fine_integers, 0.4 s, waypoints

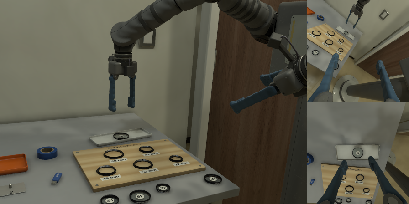R 584 -379 130, 0 0 -100, -97 -25 0, 71. L 416 76 268, -1 -87 -49, -89 -21 41, 124. Camera 1009 641 429, -46 -85 -25, -88 47 5
58419,-37936,13018,24833,-19183,-11,7081,41585,7647,26800,18304,-11198,6407,12400

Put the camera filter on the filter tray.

done
